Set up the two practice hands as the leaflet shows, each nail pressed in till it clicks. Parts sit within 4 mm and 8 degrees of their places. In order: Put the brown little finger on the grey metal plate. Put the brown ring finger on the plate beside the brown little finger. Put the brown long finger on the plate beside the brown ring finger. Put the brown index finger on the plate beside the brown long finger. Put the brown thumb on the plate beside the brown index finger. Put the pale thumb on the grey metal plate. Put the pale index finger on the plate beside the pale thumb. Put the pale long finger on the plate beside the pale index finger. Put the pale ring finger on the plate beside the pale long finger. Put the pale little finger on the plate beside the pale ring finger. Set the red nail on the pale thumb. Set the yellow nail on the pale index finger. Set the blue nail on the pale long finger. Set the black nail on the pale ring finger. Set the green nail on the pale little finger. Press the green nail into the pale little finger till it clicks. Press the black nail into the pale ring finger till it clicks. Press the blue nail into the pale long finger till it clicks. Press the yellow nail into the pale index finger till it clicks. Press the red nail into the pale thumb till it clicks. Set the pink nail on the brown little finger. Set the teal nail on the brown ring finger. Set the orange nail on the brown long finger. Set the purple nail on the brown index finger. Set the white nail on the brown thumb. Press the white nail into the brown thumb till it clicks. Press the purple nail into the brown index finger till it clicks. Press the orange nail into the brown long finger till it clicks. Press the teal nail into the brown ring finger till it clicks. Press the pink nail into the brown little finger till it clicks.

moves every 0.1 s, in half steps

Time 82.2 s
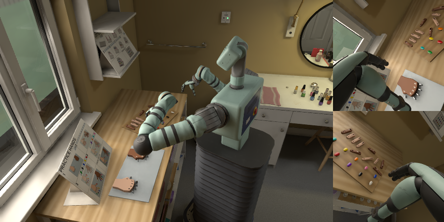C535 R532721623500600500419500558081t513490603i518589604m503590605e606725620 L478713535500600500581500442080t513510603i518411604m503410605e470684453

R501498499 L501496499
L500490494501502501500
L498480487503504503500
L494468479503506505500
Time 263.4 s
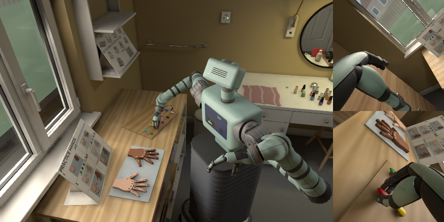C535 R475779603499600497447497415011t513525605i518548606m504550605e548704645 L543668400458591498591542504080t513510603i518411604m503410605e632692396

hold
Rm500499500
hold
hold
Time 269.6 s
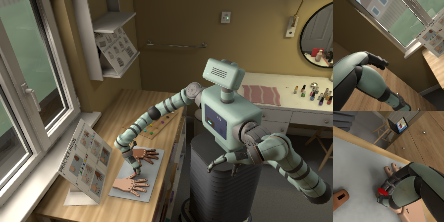C535 R448779497502600498561497420013t512524605i518549606m503551605e474726572 L543669400458591498591542504080t513510603i518411604m503410605e632692396

Rt500497500i500503500m500503500
Rt500497500i500504500m500503500
Rt500499500i500506500m500503500
Ri500504500
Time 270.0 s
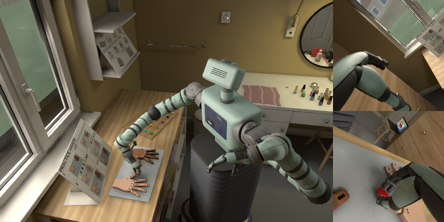C535 R448779497502600498561497420019t512522605i518554606m503554605e474726572 L543669400458591498591542504080t513510603i518411604m503410605e632692396

hold
hold
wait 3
R501484501
R502470504
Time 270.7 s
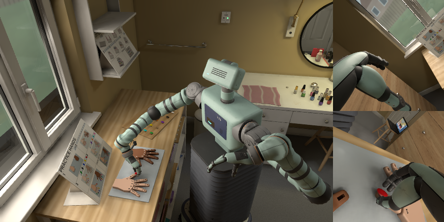C535 R448777497502600498561497420021t512522605i518556606m503555605e474726572 L543669400458591498591542504080t513510603i518411604m503410605e632692396

R502458515500506500500
R506450529500512500500
R508458558499520499500
R512470583499526499500
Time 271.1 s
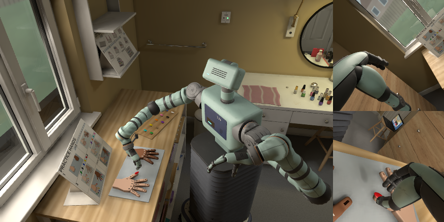C535 R449768504501600498553497415021t512522605i518556606m503555605e474722584 L543669400458591498591542504080t513510603i518411604m503410605e632692396

R513480597499530499500
R513486603499530499500
R515490604500530500500
R516492602501530499500
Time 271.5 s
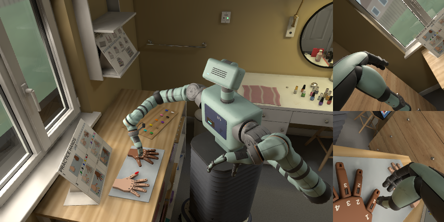C535 R452765526500600497532497405021t512522605i518556606m503555605e483717608 L543668400458591498591542504080t513510603i518411604m503410605e632692396

R515494601500530497500
R515496601499530499500
R516498602499530499500
R516500602501530499500
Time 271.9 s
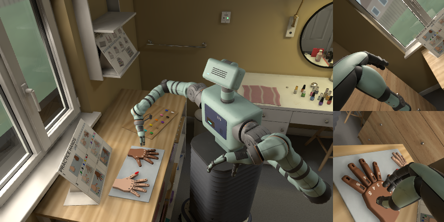C535 R455764548500600496508496400021t512522605i518556606m503555605e497707627 L543668400458591498591542504080t513510603i518411604m503410605e632692396

R513502603501530499500e567450557
R513502600500530500500
R515504601500530500500
R516506602501530499500
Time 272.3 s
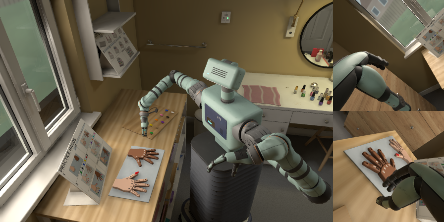C535 R458765571499600496485496401021t512522605i518556606m503555605e512696639 L543668400458591498591542504080t513510603i518411604m503410605e632692396

R515508601501530499500
R515508601500530500500
R515508601501530501500
R513510597503528500500
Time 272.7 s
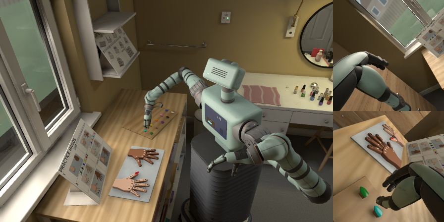C535 R461767593498600496463496407021t512522605i518556606m503555605e529695644 L543668400458591498591542504080t513510603i518411604m503410605e632692396

R512510583501526499500
R511508569500522500500
R509506550500516500500
R505504534500510500500
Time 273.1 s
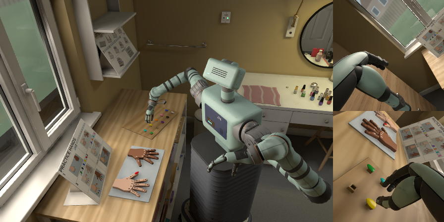C535 R464769608498600496448496415021t512522605i518556606m503555605e539697646 L543668400458591498591542504080t513510603i518411604m503410605e632692396

R503500518
hold
hold
hold
hold
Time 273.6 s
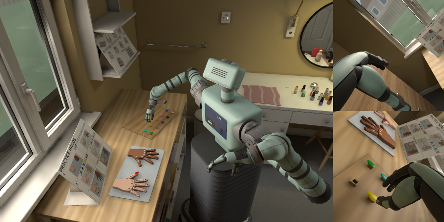C535 R464769611498600496447496416021t512522605i518556606m503555605e540697646 L543668400458591498591542504080t513510603i518411604m503410605e632692396

hold
R500498497
hold
hold
hold
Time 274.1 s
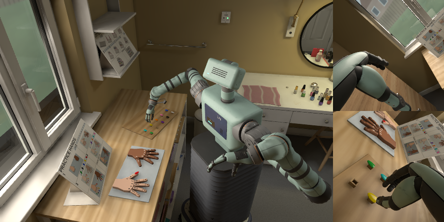C535 R464769610498600496447496416021t512522605i518556606m503555605e540697646 L543668400458591498591542504080t513510603i518411604m503410605e632692396

R500508500500502500500t501497500i500503500m500504500
R500520500503502500500
R500528500
R503534500t500499500
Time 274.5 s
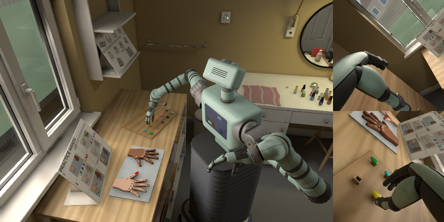C535 R464775610498600498446497416027t513520605i518559606m503559605e539700645 L543668400458591498591542504080t513510603i518411604m503410605e632692396

R501530501e493518496
R500520500
R500508500
R501500499
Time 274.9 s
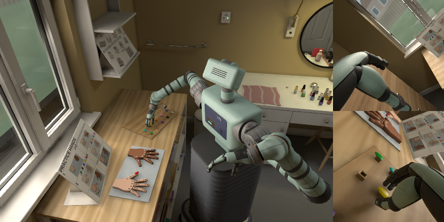C535 R463779610498600498446497416027t513519605i518559606m503559605e538703645 L543668400458591498591542504080t513510603i518411604m503410605e632692396

hold
hold
Rt500504500i500496500m500498500
Rt500506500i500494500m500495500
Ri500494500
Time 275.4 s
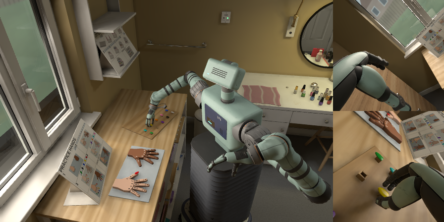C535 R464779610498600498446497416022t513522605i518556606m503557605e538703645 L543668400458591498591542504080t513510603i518411604m503410605e632692396

Rt500505500i500493500m500495500
Rt500505500i500493500m500495500
Rt500505500i500493499m500495500
Rt500500499i500498499m500495500
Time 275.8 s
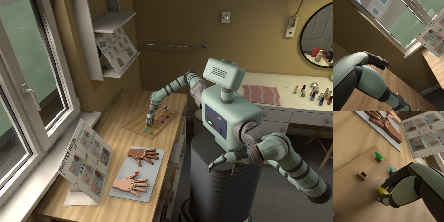C535 R464779610498600498446497416011t513526605i518549606m503551605e538703645 L543668400458591498591542504080t513510603i518411604m503410605e632692396

R501498501t500500499m500495500
Rt500507498i499495498m500500499
hold
Ri500495499
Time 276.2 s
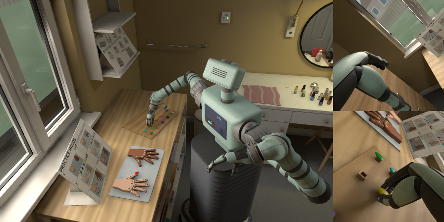C535 R464779610498600498446497416010t513527604i518549605m503551605e538703645 L543668400458591498591542504080t513510603i518411604m503410605e632692396

Rm500499500
hold
Rt501505499
hold
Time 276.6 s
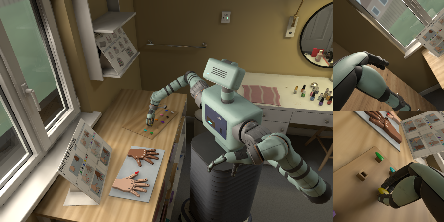C535 R464779610498600498446497416010t512527605i518549606m503551606e538703645 L543668400458591498591542504080t513510603i518411604m503410605e632692396

R500496500
R500482500
R501468499
R503456484500496500500
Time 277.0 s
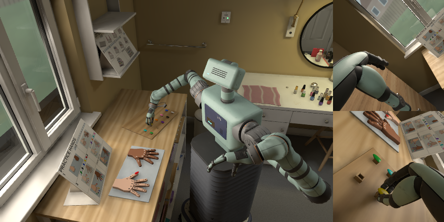C535 R464776610498600498446497416010t512527605i518548606m503551605e538700645 L543668400458591498591542504080t513510603i518411604m503410605e632692396

R501450463499492499500
R499460432499488499500
R500472406500484500500e454468497
R499482395500482500500e434470490
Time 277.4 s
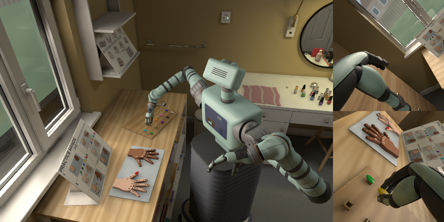C535 R463768596498600498453497412010t512527605i518548606m503551605e532693645 L543668400458591498591542504080t513510603i518411604m503410605e632692396

R499488392499482499500e424472483
R499490390497482500500
R500492388497482500500
R500492391499482501500
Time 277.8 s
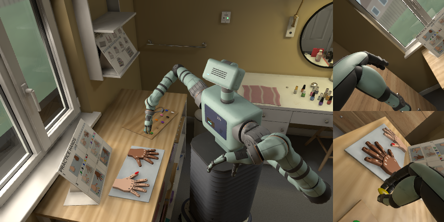C535 R463766571499600497466497406010t512527605i518548606m503551605e513687640 L543668400458591498591542504080t513510603i518411604m503410605e632692396

R501494394499482501500
R499496392499482499500e447578469
R499498390499482499500e451604459
R499500390499482501500t502506499m500498499e447592448
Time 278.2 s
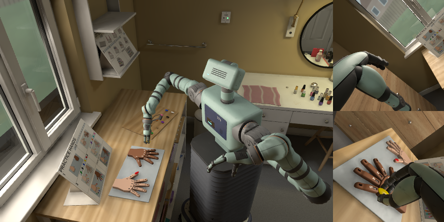C535 R463766547500600497480498402010t512527605i518548606m503551605e500700632 L543668400458591498591542504080t513510603i518411604m503410605e632692396

R500502391499482501500e445582435
R500504391497482500500
R500504391497482500500
R500504391499482501500
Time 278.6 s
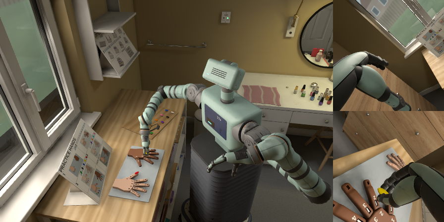C535 R463768522501600497494497400010t513527605i518548606m503550605e487717615 L543668400458591498591542504080t513510603i518411604m503410605e632692396

R501504394499484501500
R501506397500484500500
R501508399500484500500
R500508409497486500500
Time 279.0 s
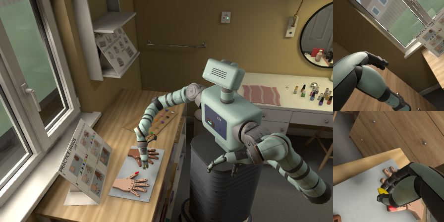C535 R463770499501600498507498400010t513527605i518548606m503550605e478725593 L543669400458591498591542504080t513510603i518411604m503410605e632692396

R500506425497488500500
R501504448499492501500
R501502466499494501500
R500500484
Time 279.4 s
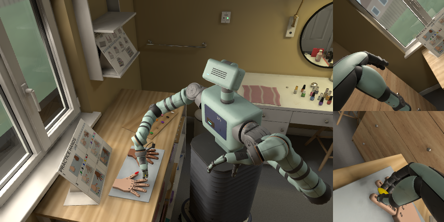C535 R463772485501600497514497401010t513527605i518548606m503550605e476727579 L543669400458591498591542504080t513510603i518411604m503410605e632692396

hold
hold
hold
hold
